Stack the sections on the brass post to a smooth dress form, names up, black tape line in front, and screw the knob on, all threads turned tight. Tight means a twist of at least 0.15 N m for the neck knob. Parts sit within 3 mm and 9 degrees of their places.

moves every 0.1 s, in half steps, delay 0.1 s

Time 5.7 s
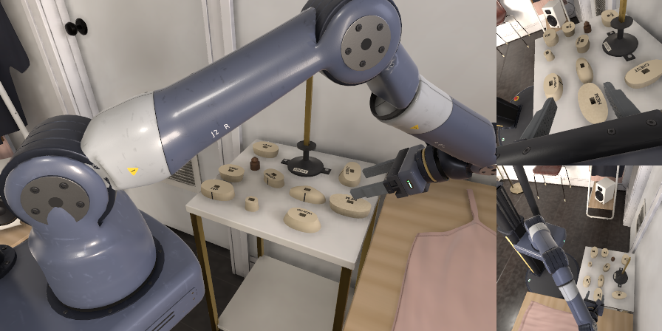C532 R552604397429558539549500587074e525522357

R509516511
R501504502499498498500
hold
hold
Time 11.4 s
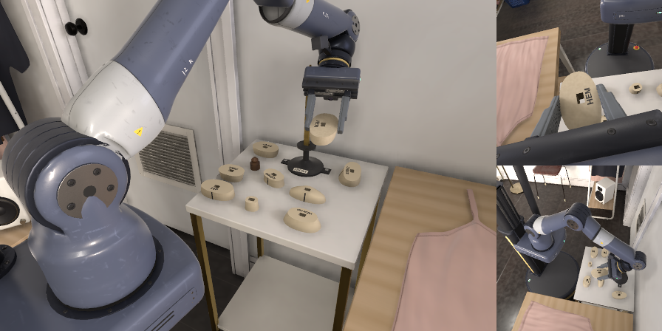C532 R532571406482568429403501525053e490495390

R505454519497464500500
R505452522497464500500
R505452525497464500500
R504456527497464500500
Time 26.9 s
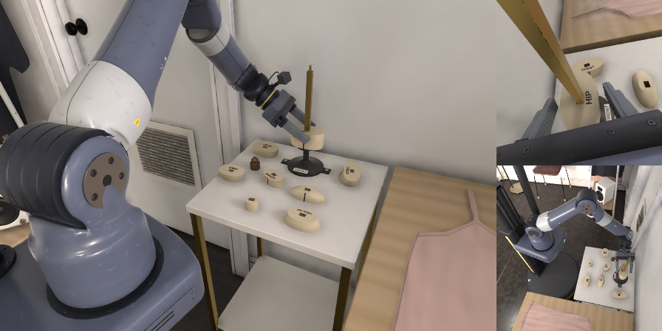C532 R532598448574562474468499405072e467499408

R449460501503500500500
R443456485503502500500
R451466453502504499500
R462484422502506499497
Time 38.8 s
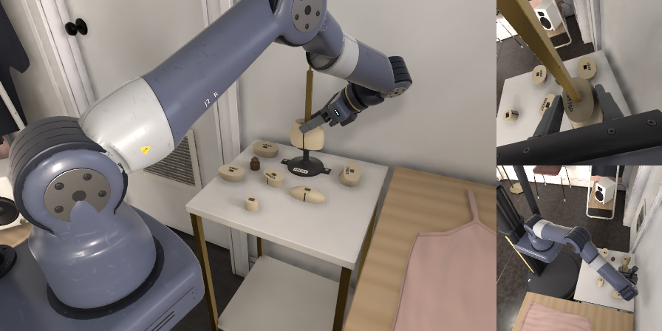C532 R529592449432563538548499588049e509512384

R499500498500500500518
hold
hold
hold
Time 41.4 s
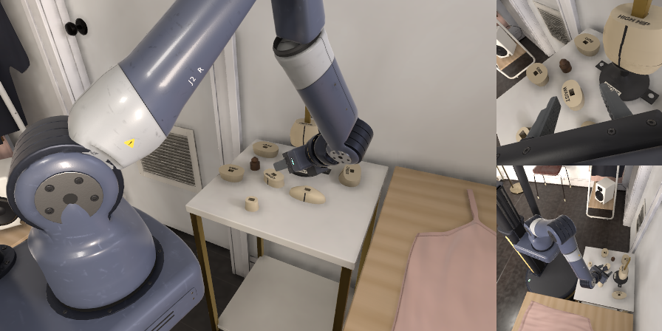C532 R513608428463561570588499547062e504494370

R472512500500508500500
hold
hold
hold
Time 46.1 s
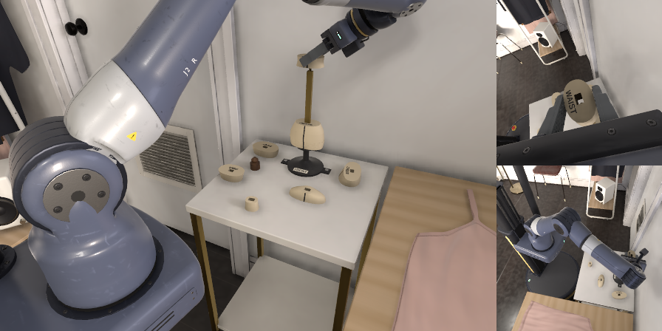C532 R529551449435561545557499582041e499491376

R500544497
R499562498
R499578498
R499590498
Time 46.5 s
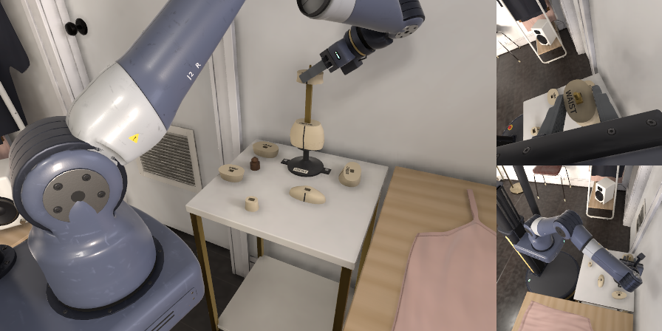C532 R529561449435561546557499582041e501495378

R499592498
R499580498
R499562498
R500540497
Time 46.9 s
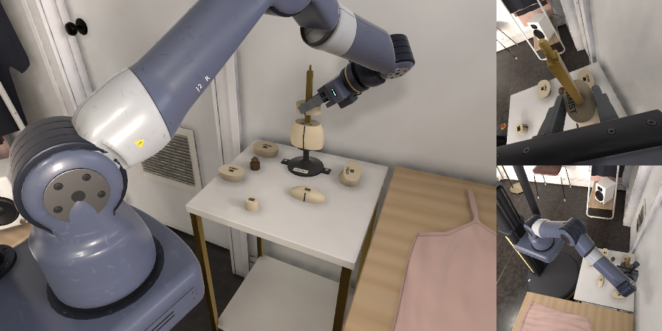C532 R529581449435561546557499582041e505503381

R500518497
hold
hold
R499500498499500498518
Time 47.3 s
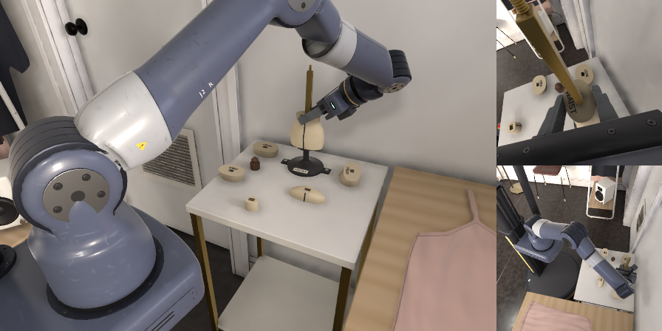C532 R529586449435561546557499582041e507506382

hold
hold
hold
hold
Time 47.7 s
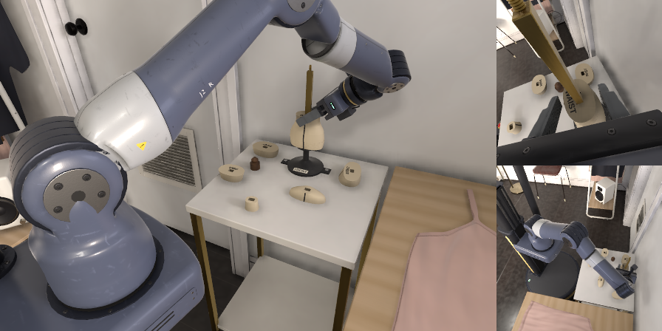C532 R529587449436562545557499582059e506505382

hold
R517486489
R532474473
R531462449
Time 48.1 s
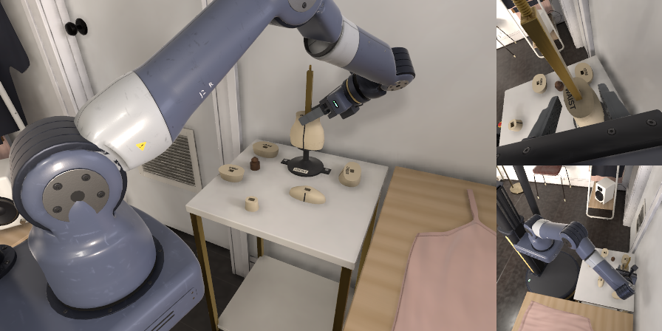C532 R531585448436562545557499582059e507506381

R515456433502500499503
R473470429502498499500
R434494438499494498500
R411520462497494497500
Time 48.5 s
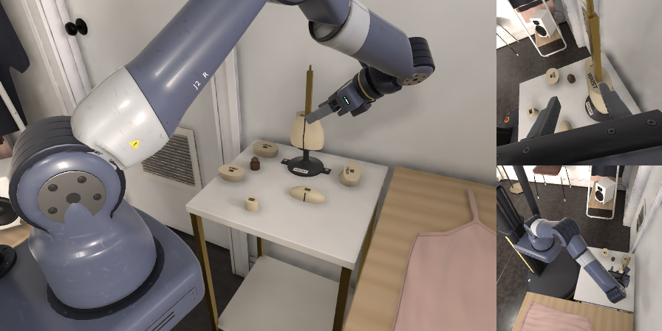C532 R530578434436562545556498583062e506497373

R408542485499494498500
R409554503497494500500
R412560510496496498500
R415562513497496497500
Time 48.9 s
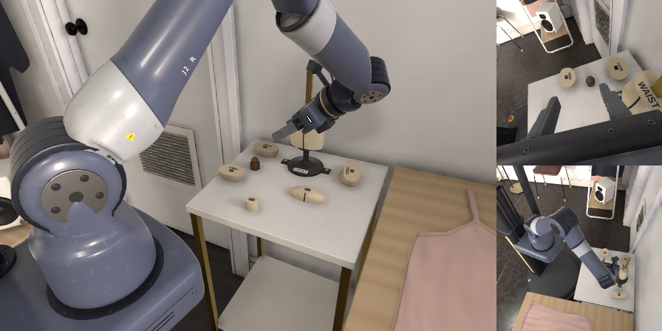C532 R508589432435564541553499585062e498490375

R415564513499496498500
R417564516499496498500
R425560515497496497500
R436550514497496497500
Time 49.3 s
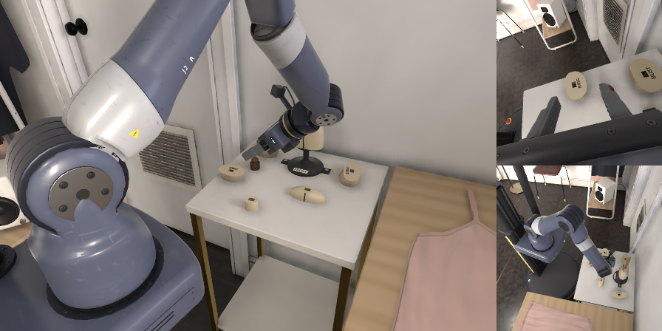C532 R492602435435565539550499587062e495492382

R454536510
R474518503
R492506499
hold
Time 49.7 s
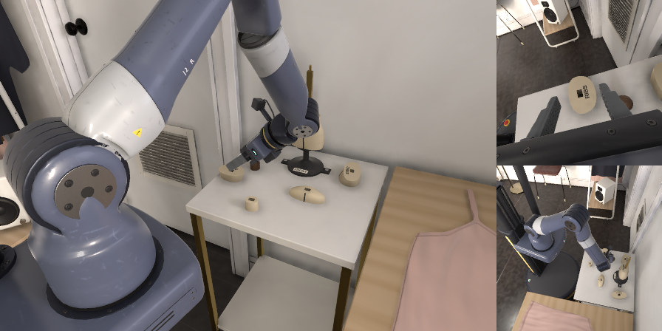C532 R483609437435566537549499587062e493495388

hold
R493512504
R484528508
R480536511
R479538509
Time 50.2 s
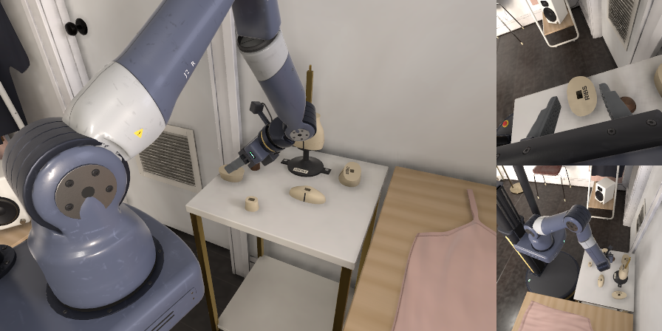C532 R482613438435566537549499587062e493497390

R482532510
R487524506
R494512502
hold
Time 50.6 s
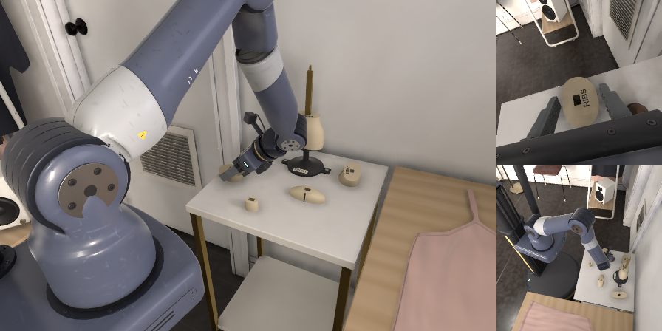C532 R478620441435566537549499587062e494503394

hold
R499500498500500500484
hold
hold
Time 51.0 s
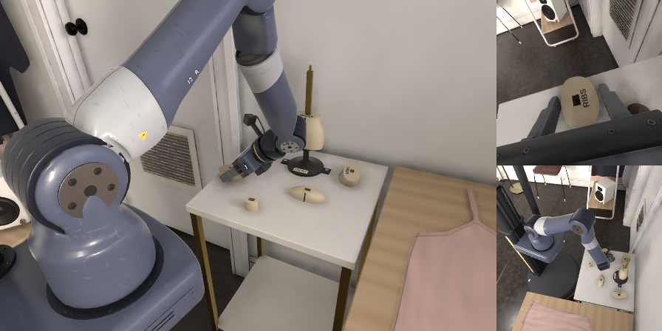C532 R478621441435566537549499587051e494503395

hold
hold
R500498497500500500496
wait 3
R499474498
R500448500
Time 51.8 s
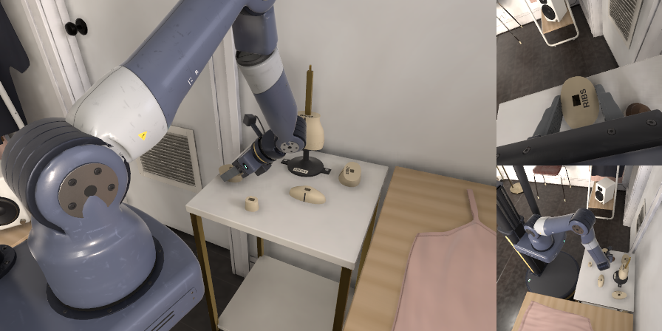C532 R478620441434566537549499587049e493502394

R511426501500510500500
R521412503500524500500
R528414503501532502500
R534422503501534502500
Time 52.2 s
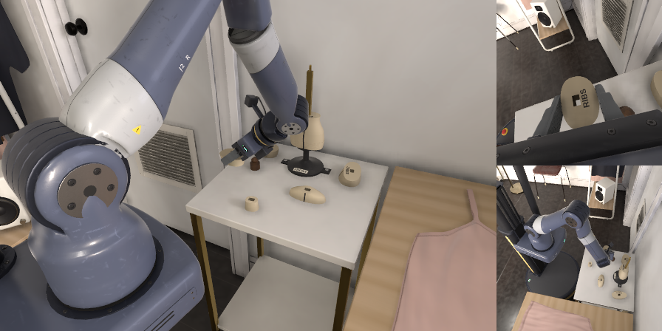C532 R480606441438566543556499583049e489491388

R537432504501536502500
R535436505503536500500
R537438504504538502500
R538438502504538502500
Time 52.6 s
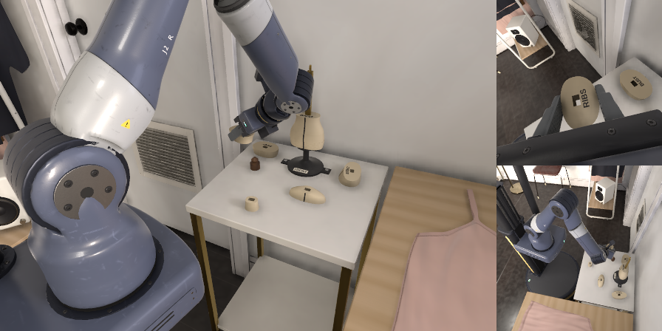C532 R488590443452565559576499564049e484480377

R535440502503536500500
R535440502503536500500
R538440502504538502500
R540442501504538502500
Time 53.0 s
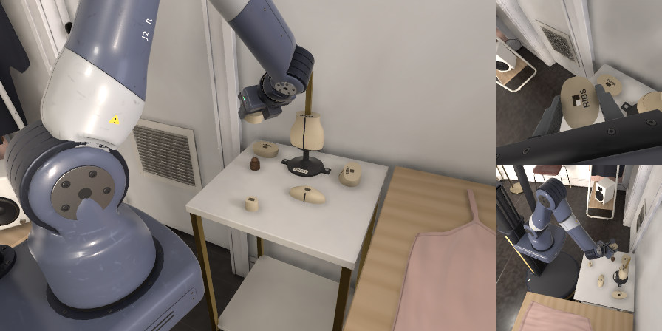C532 R498575444472563573593499536049e474469366

R538444499504536502500
R538444499506536501500
R537444498507536502500
R536444499507536502500
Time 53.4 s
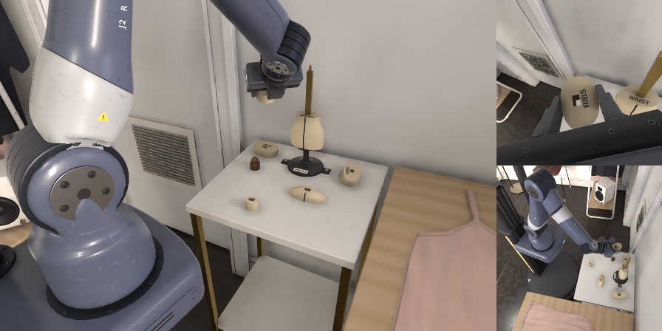C532 R505564444490560579599499513049e468465360

R538448499507536502500
R538450499507536502500
R538454499507536502500
R540460501507536502500
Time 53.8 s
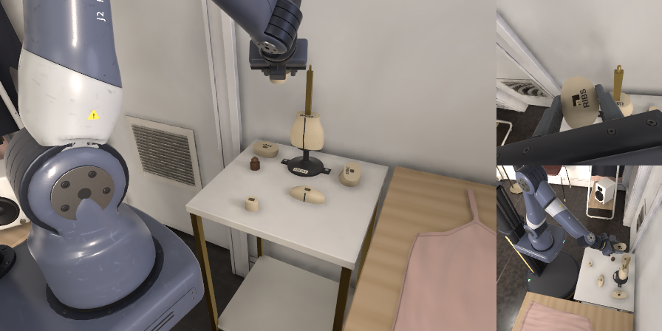C532 R515551444515555582598502481049e459461353

R542468504506536501500
R545476504504538502500
R543484506503536503500
R540490508503536503500
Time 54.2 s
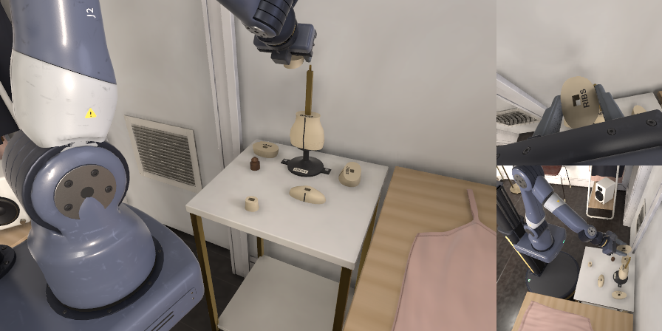C532 R524545445536553577589505455049e456460353

R533494509500538503500
R528496508498538501500
R522496508496536501500
R518498506496536501500
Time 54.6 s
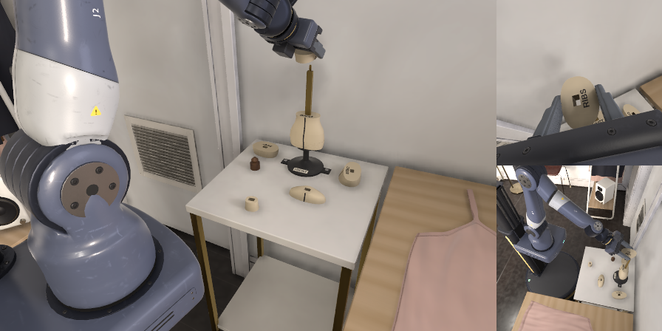C532 R531544447553553566575506434049e456461356

R513498503497536503500
R510496502497536503500
R508496504497536503500
R508496504497536503500
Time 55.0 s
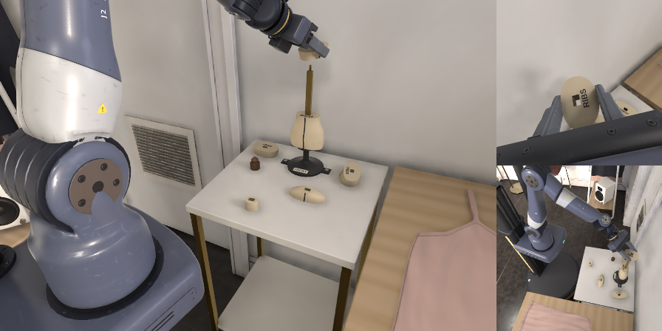C532 R534543448569556545551505414049e456463363

R507498502497538503500
R506498501496538501500
R503498500496538501500
R501498502497538503500
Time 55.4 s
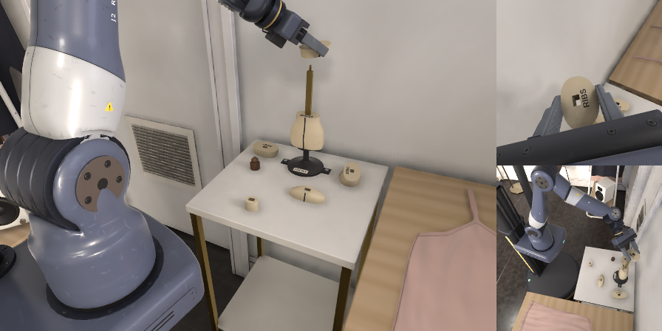C532 R535543449577558525528504404049e457465369

R500500500497536503500
R499500498497536503500
R499500498500536503500
R497500497500536503500
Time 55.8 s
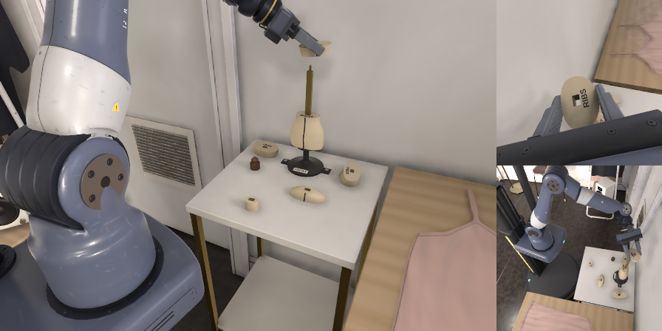C532 R535543450579561498497502400049e459471381

R495500494498538504500
R492500494498538504500
R490500490499536506500
R489504486501532504500
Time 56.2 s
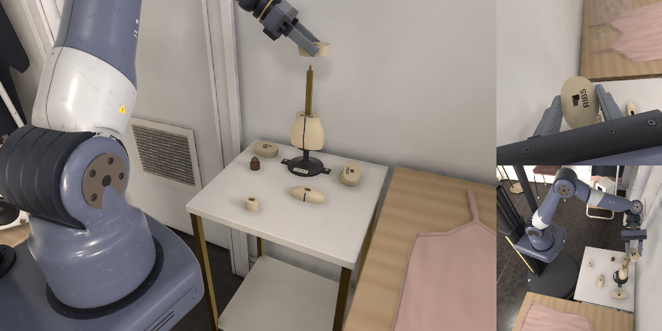C532 R534544449575563478472501404049e460476388

R491514486501526504500
R495524491501518504500
R501516494
hold
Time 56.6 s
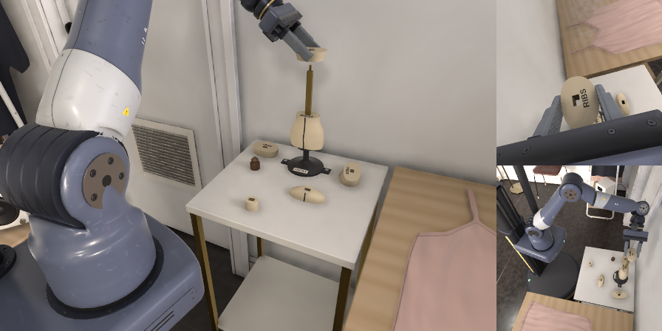C532 R532548447566566464453500412049e463481393

hold
hold
R497510497
R497522497
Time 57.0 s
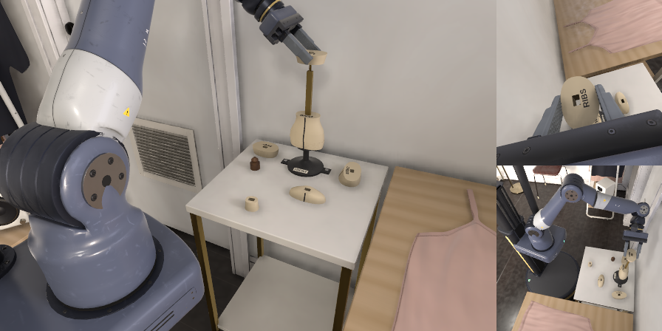C532 R532549447566566464453500412049e463481393

R499528498
R500528497
R500536497
R500546497
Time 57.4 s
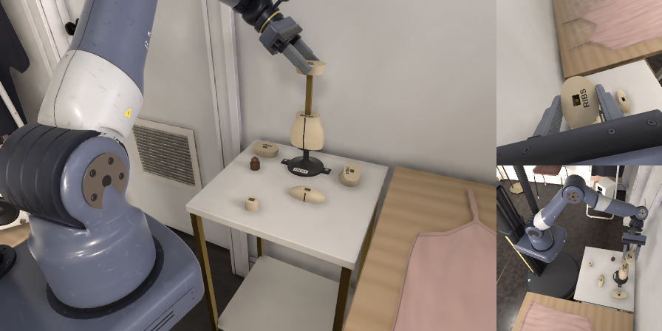C532 R532555447566566464453500412049e463482395

R500564497
R500578497
R500580497
R499570498
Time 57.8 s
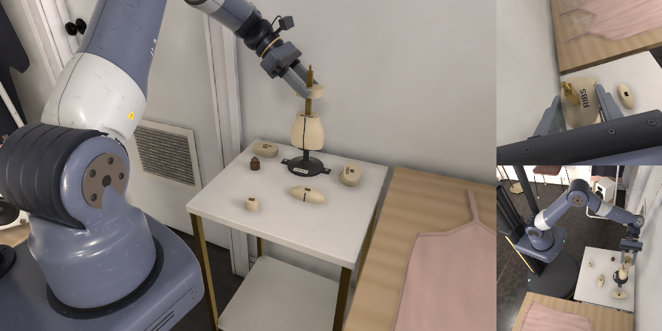C532 R532572447566566464453500412049e466489400

R499552498
R499534498500500500500
R500514497
hold
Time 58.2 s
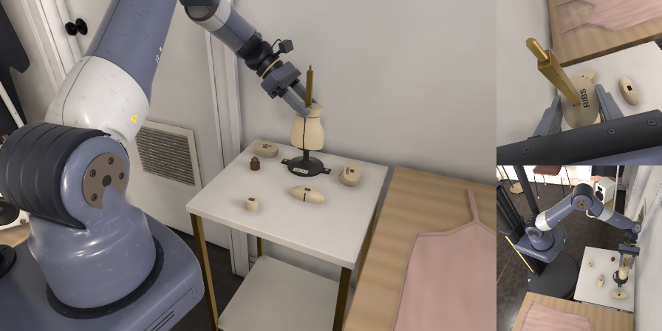C532 R532581447566565464453500412049e467493403

R500500497
hold
R500500497500500500518
hold
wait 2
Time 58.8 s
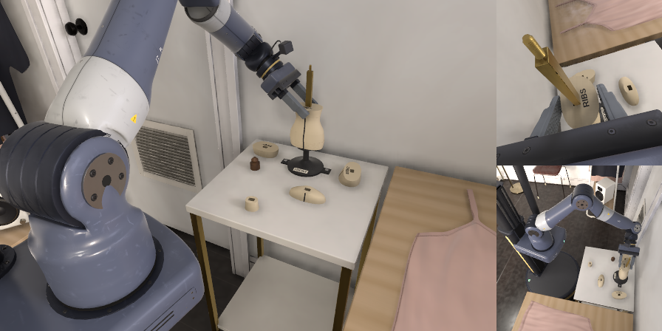C532 R532581447567565464453500412064e467493403

hold
hold
R484486506
R464476516
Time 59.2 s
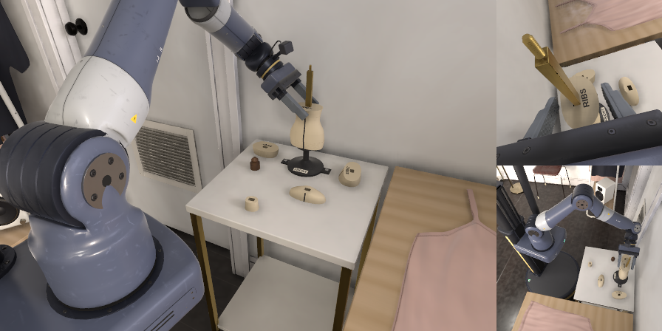C532 R531580447566565464453500412067e466493403

R447482530501498502503
R437498539502496506508
R439530542504494507500
R440558544506492511500
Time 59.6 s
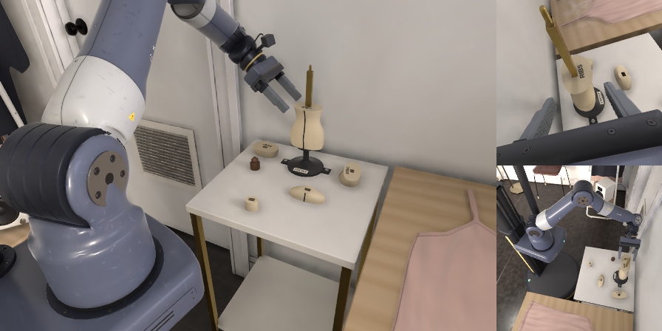C532 R518581456565568467455500411075e460494407

R446574544506492511500
R452576542506492511500
R453578541506492513500
R459572539507492512500
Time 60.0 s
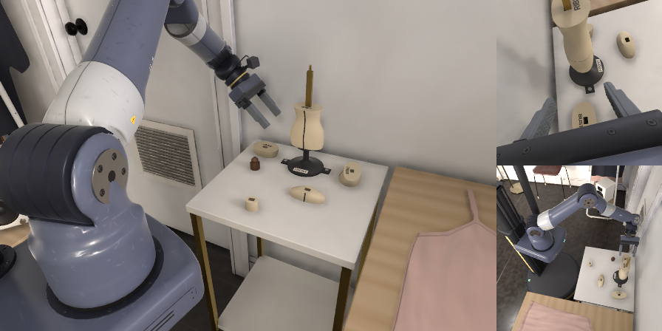C532 R507598466561575473461499408075e456503414

R467562532505492509500
R475544523504494507500
R486524511
hold
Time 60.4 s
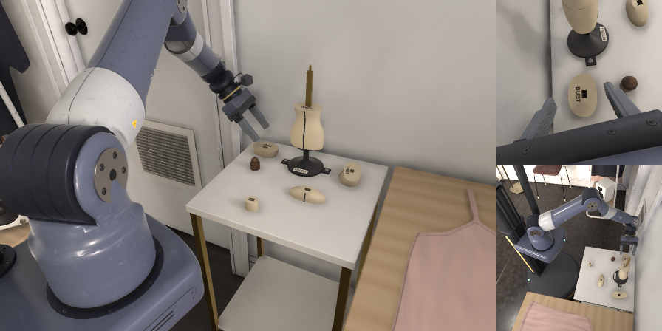C532 R501608471558578478464500407075e455510417

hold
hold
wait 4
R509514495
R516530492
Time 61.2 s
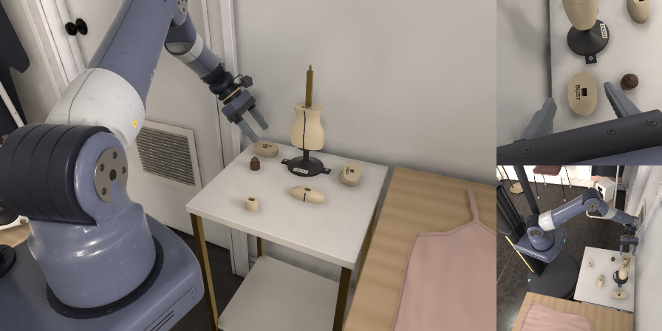C532 R501608471558579478465500407075e455510418

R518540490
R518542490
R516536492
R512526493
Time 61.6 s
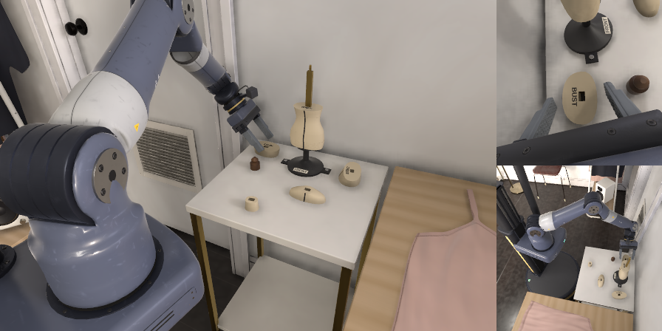C532 R505617470558579478464500407075e457515419

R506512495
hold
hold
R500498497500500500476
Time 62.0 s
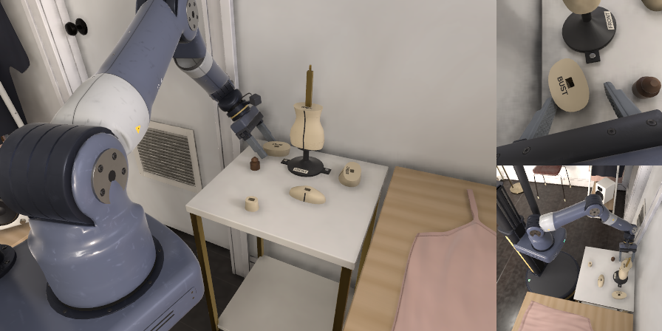C532 R506621469558579478465500406075e458517420

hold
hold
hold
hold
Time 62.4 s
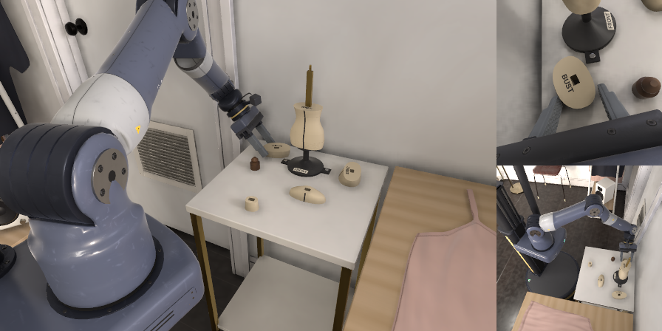C532 R506621469558578478465500406053e458518420

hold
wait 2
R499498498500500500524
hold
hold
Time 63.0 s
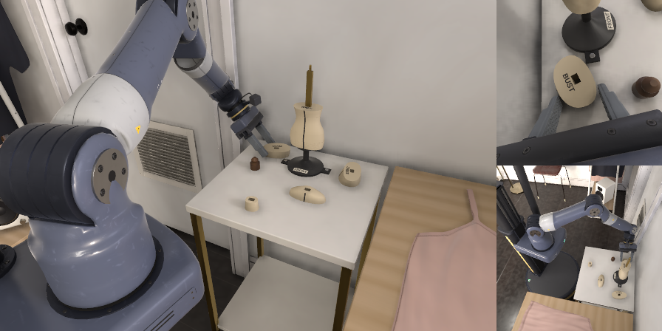C532 R506621469558578478465500406062e458518420

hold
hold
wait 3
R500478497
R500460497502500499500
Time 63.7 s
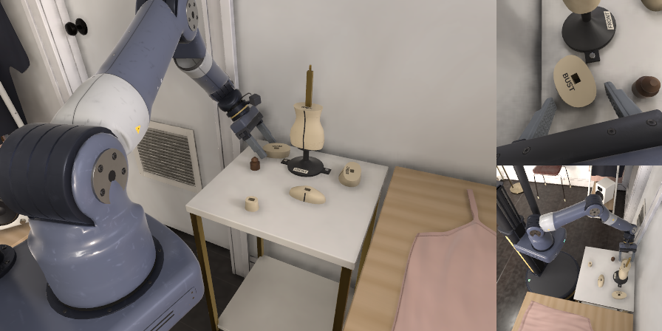C532 R506621469558578478465500406077e458518420

R498456491498498488500
R494464487492496478500
R496474493490496472500
R504480502490496472500
